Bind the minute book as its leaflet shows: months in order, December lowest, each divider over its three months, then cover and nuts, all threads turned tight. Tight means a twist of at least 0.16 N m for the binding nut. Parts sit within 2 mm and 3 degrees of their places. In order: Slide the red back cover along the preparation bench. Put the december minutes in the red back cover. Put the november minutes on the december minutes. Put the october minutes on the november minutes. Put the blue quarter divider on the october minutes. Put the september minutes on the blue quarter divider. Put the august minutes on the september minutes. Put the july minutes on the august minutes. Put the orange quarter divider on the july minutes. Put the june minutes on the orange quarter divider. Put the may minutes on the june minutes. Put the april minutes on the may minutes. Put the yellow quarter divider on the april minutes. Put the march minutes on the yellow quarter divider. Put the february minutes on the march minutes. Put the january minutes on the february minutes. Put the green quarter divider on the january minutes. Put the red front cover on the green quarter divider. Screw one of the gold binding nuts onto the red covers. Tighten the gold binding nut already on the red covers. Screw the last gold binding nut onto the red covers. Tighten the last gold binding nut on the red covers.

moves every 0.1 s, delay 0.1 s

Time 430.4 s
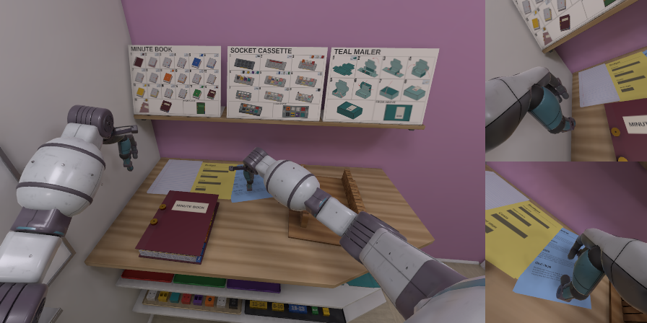C533 R504666454500600505498495600027t524526633i525591635m509554592e577613335 L389610419499600505525506403052t521478653i530406654m506406654e394599285 E474534

hold
Rt507503502i499505503m499500503
Rt535521504i499527509m499501521
Rt557546494i502552506m497541557
Rt555567475i509571487m497606550
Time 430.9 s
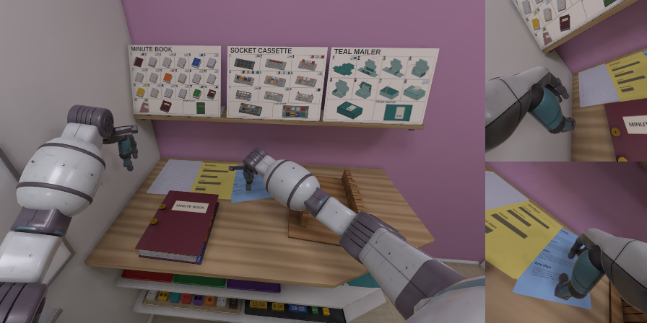C533 R504666454500600505498495600024t558544638i524619644m507558620e577613335 L389609419499600506525506403052t521478653i530406654m506406654e394599285 E474534

Rt525575459i513557477m499629510
Rt495562460m501595476
Rt484536476i506511489
Rt484516490m500510489
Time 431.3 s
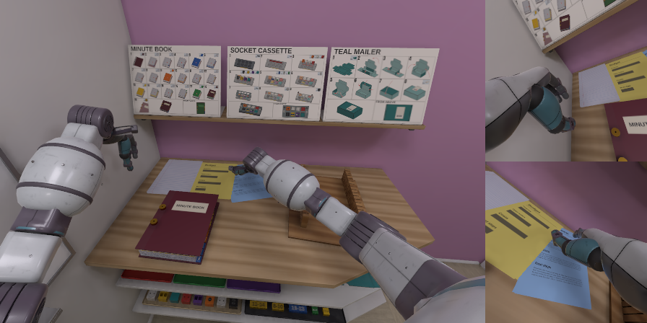C533 R503666454500600505498495600039t585620594i536675622m506684632e577613335 L389609419499600505525506403052t521478653i530406654m506406654e394599285 E474534

Rt491503501i501502498m500503496
R500507500t496501501
R500518500
R500529499
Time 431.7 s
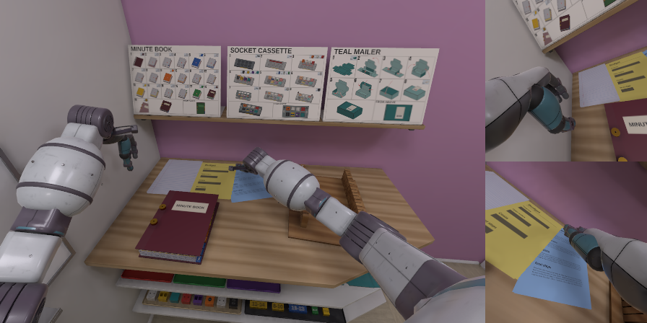C533 R504668454500600505498495600036t572628592i538678619m506690626e576614334 L389609420499600506525506403052t521478653i530406654m506406654e394599285 E474534

R499534499
R499532500
R500526500501501500500
R500518500
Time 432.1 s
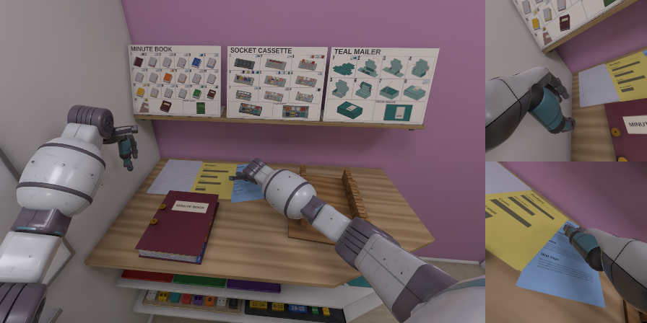C533 R504682454500600505499495600036t573628592i538677619m506690626e573618332 L389609419499600505525506403052t521478653i530406654m506406654e394599285 E474534

R500514499
R505508499501502500500
R513504498500506500500
R521502497499510500500
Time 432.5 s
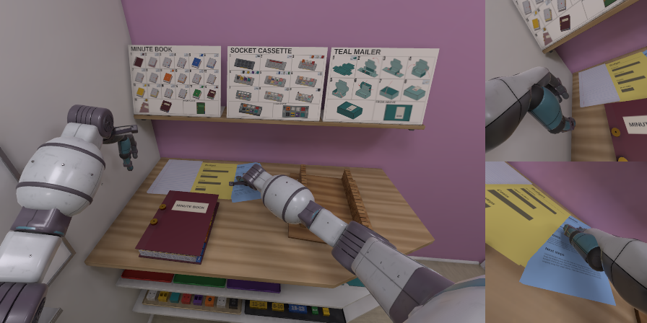C533 R505686454500600506501494600036t573628592i538677619m507691624e573620331 L389609420499600506525506403052t521478653i530406654m506406654e394599285 E474534

R527501497499513500500m499497503e511501496
R526502497499513500500m499497504e510500496
R523502498499512500500m499497504
R515496498499508500500m499496504
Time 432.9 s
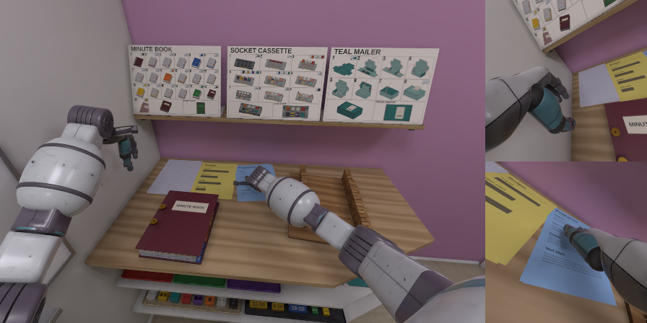C533 R514686452501600506518494598037t573628592i538677619m507692623e576621329 L389609420499600506525506403052t521478653i530406654m506406654e394599285 E474534

R508488499m499496505
R502481500m499497503
R500478501m500501500
R499484500m500501498
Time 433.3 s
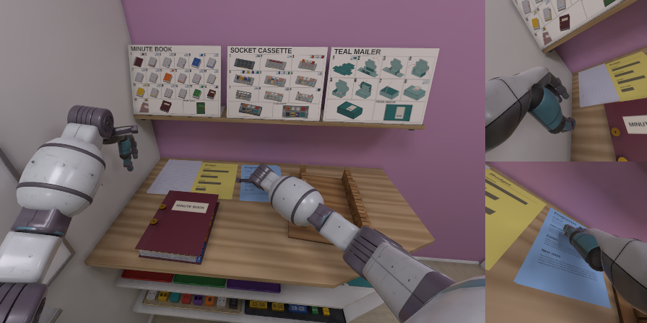C533 R518680452501600506523494597035t573628592i538677619m506688628e579619329 L389609420499600506525506403052t521478653i530406654m506406654e394599285 E474534

R500493500
hold
Rm500499500
Rm500499500
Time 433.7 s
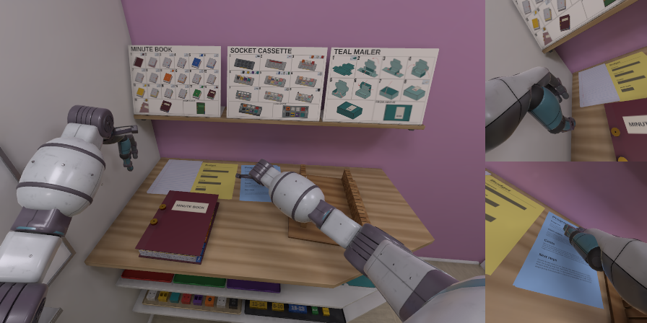C533 R517677452501600506523494597033t573628592i538677619m506685632e579619329 L389610420499600505525506403052t521478653i530406654m506406654e394599285 E474534

R500492496m500505494
R499481490
R498471481
R498467472499499500500e523495494
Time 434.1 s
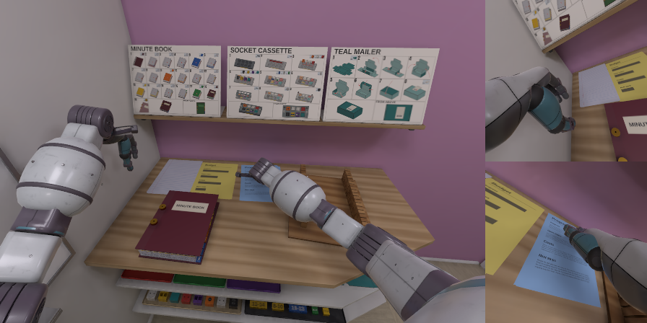C533 R517672449501600506523494597034t573628592i538677619m506686630e583618328 L389610420499600505525506403052t521478653i530406654m506406654e394599285 E474534

R497468463499497500500m500499500e528495491
R496470458499495500500e530496489
R495474453499495500500e529497487
R495475450498495500500m500506492
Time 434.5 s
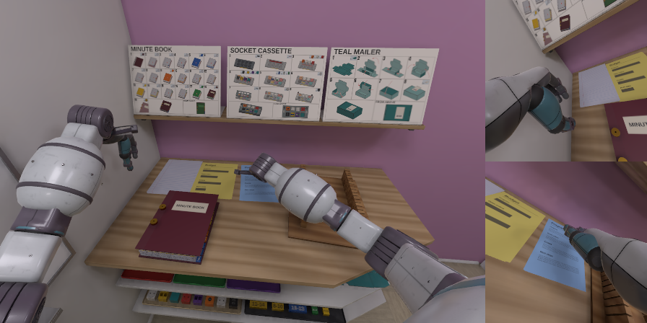C533 R515657431501600507517493598032t573628592i538677619m506682634e595617323 L389610419499600505525505403052t521478653i530406654m506406654e394599285 E474534

R494474450498494500500
R495476449498494499500
R495477449498494499500
R494476450499494500500e521492491
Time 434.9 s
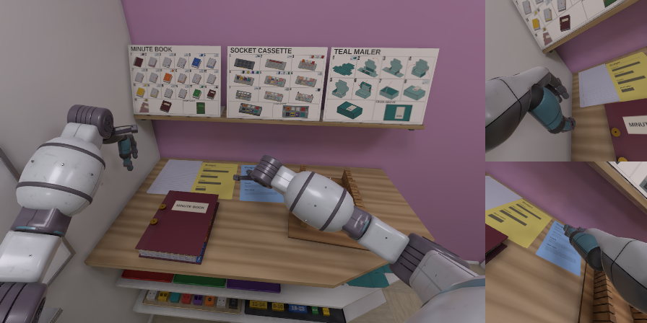C533 R513648413501600507510493599034t573628592i538677619m506686631e606615317 L389610420499600505525506403052t521478653i530406654m506406654e394599285 E474534

R494476451499494500500m500499500e519491493
R495477451498495500500m500504495e516492494
R496480457498495500500
R496483465498496500500
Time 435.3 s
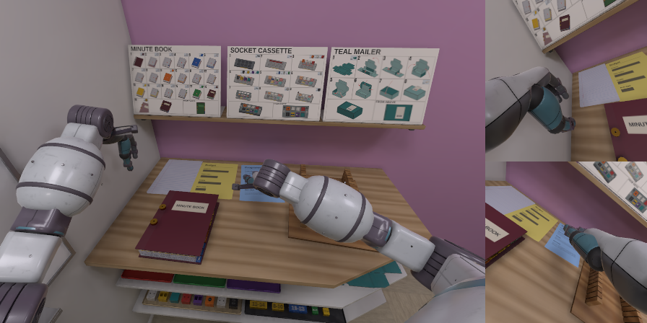C533 R511638392500600507502493600033t573628592i538677619m506684632e614612314 L389610419499600505525506403052t521478653i530406654m506406654e394599285 E474534

R497489477498497499500
Rm500499500
hold
Rm500499500
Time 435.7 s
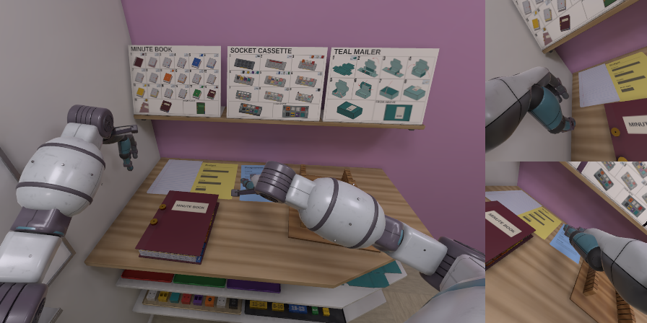C533 R510634384500600506498494600033t573628592i538677619m506684633e615611314 L389609419499600506525506403052t521478653i530406654m506406654e394599285 E474534

R500500500m500507492
hold
hold
Rm500500499
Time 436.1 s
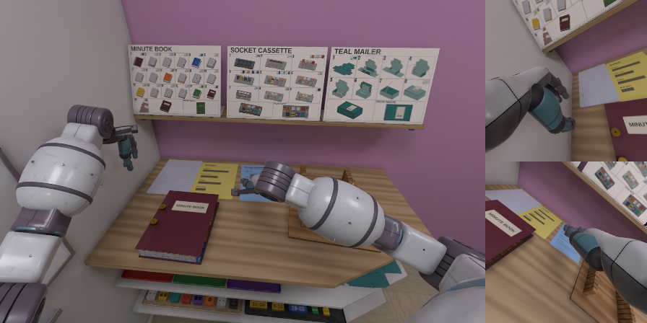C533 R510634384500600505499495600034t573628592i538677619m506687629e615611314 L389609419499600506525506403052t521478653i530406654m506406654e394599285 E474534

Rm500500499
Rm500500499
Rm500506493
hold
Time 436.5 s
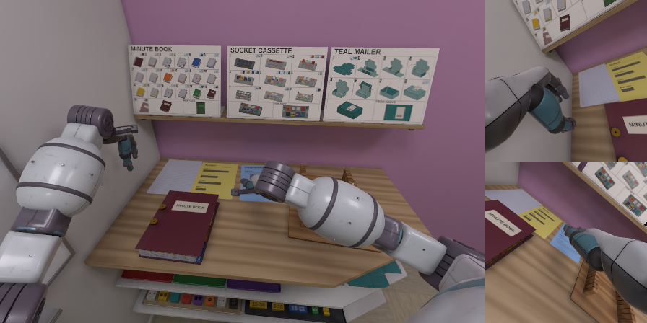C533 R510634384500600505499495600033t573628592i538677619m506684633e615611314 L389609419499600505525506403052t521478653i530406654m506406654e394599285 E474534

hold
Rm500499500
Rm500500499
Rm500499500
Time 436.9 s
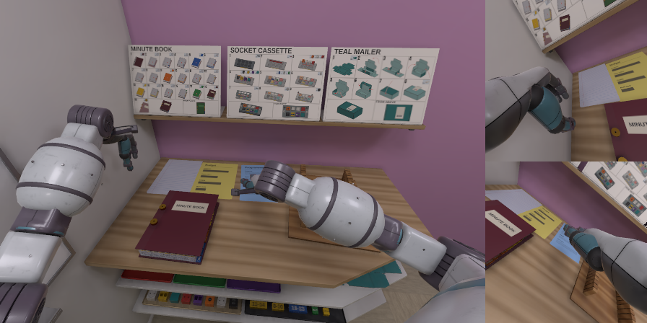C533 R510634384500600505499495600032t573628592i538677619m506683633e615611314 L389609419499600505525506403052t521478653i530406654m506406654e394599285 E474534

Rm500506492
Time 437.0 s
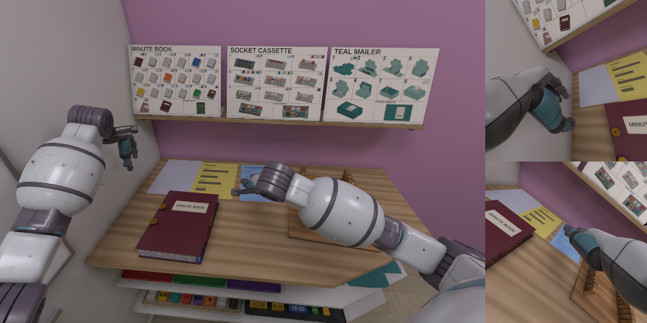C533 R510634384500600505499495600032t573628592i538677619m506683634e615611314 L389609419499600505525506403052t521478653i530406654m506406654e394599285 E474534

hold
hold
hold
Rm500499500
Rm500504495
hold
hold
hold
Rm500499500
hold
Rm500499500
Rm500507492
hold
hold
hold
Rm500500499
hold
Rm500499500
Rm500505493
hold
hold
hold
hold
hold
Rm500499500
Rm500504495
hold
hold
hold
hold
Rm500499500
hold
Rm500504494
hold
hold
hold
Rm500499500
Rm500504495
hold
hold
hold
Rm500499500
hold
Rm500499500
Rm500507492
hold
hold
hold
Rm500500499
hold
Rm500499500
Rm500505493
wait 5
Rm500499500
Rm500504495
hold
hold
hold
hold
Rm500499500
hold
Rm500504494
hold
hold
hold
Rm500499500
Rm500504495
hold
hold
hold
Rm500499500
hold
Rm500499500
Rm500507492
hold
hold
hold
Rm500500499
hold
Rm500499500
Rm500505493
hold
hold
hold
Rm500499500
Rm500504495
hold
hold
hold
Rm500499500
hold
Rm500504494
hold
hold
hold
Rm500499500
Rm500504495
hold
hold
hold
Rm500499500
hold
Rm500499500
Rm500507492
hold
hold
hold
Rm500500499
hold
Rm500499500
Rm500505493
hold
hold
hold
hold
Rm500499500
Rm500504495
hold
hold
hold
Rm500499500
hold
Rm500504494
hold
hold
hold
Rm500499500
Rm500504495
hold
hold
hold
Rm500499500
done
